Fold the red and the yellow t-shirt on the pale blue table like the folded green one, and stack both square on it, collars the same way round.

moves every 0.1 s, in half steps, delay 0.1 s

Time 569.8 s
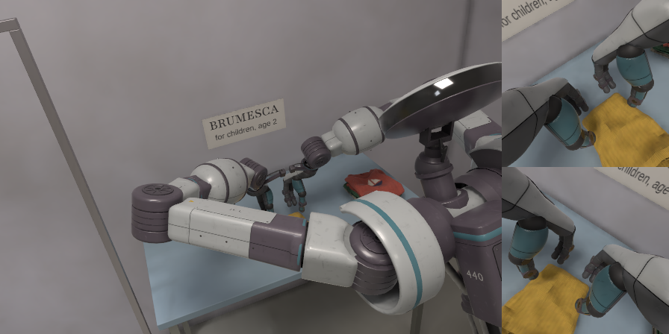C532 R509735552498596474449522583050t521523653i530593655m506593654e636649563 L486734543519596482519478404050t521477653i530407655m506406655e428637432

R499502506
hold
hold
R501506497501502502500 L500506500502498499500
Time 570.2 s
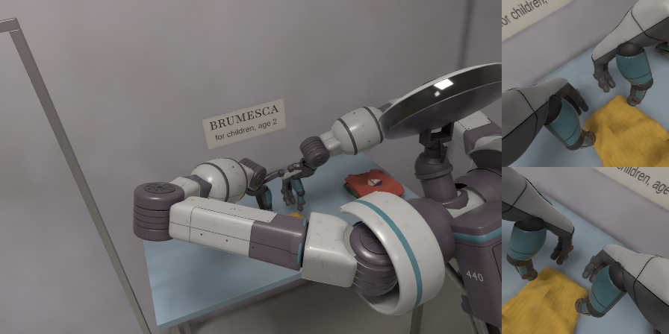C532 R509736553498597474449521584050t521523653i530593655m506593654e636650563 L485735544519597482519479404050t521477653i530407655m506406655e428637432

R499510498499504503500 L500510500501496497500
R499518498498508504500 L500518500501492494500
R499524498496512505500 L501522502501488494500
R499532498497514507500 L500530500503486493500
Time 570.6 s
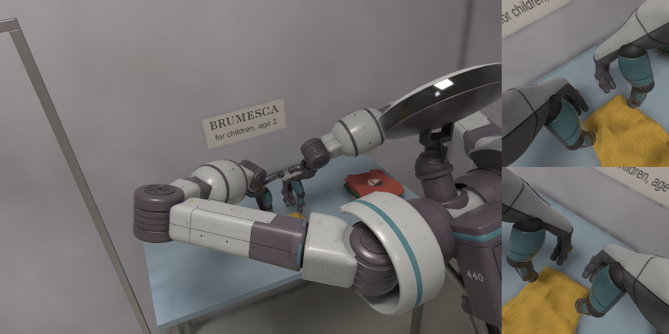C532 R509738553495596473452521585050t521523653i530593655m506593654e637653563 L485737544522596484523479405050t521477653i530407655m506406655e428639432

R499532498497514507500 L501532502503486493500
R500534500499510506500 L500536500
R500534500499504503500e500518500 L500534500501496497500e502514506
R502534499 L500530500e502512506
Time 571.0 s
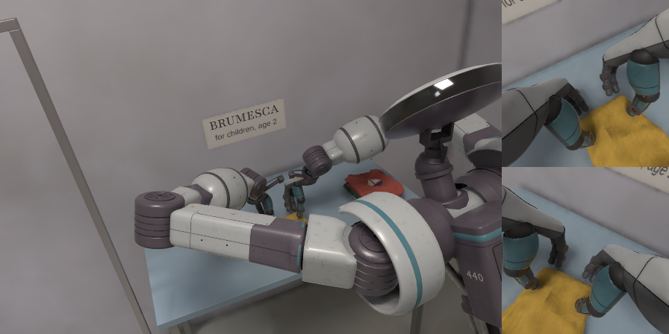C532 R508745553488595473459520589050t521523653i530593655m506593654e637658563 L486744544527595487529479407050t521477653i530407655m506406655e427643432

R500528500 L500528500e500510504
R500518500 L500522500e500508504
R502516499 L501518497
R500506500
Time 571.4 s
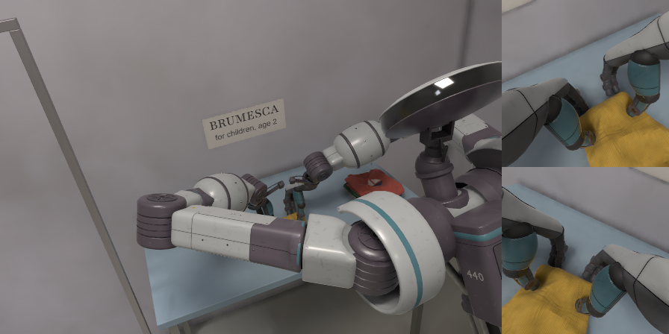C532 R508750552489595472458521589050t521523653i530593655m506593654e637660562 L486749544527595487529479407050t521477653i530407655m506407654e428645434

hold
hold
R502502499t500503500i500498500m500499500 L499504498t500497500i500502500m500501500
R502502496t500506500i500495500m500496500 L500504496t500493500i500505500m500505500
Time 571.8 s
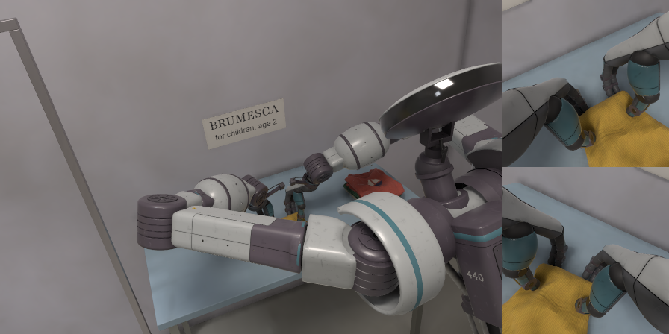C532 R508750553488595473458520589049t521523653i530593655m506593654e637660562 L486749544527595487530479407049t521477653i530407655m506407654e428645433

R502504496t500506500 L501504494i500505500
R502502496t500505500i500495500m500496500 L501504494t500495500i500505500
R502502496t500504500i500495500m500496501 L501502494t500496500i500505500m500504501
Rt500504500i500495500m500496501 Lt500496500i500505500m500504501
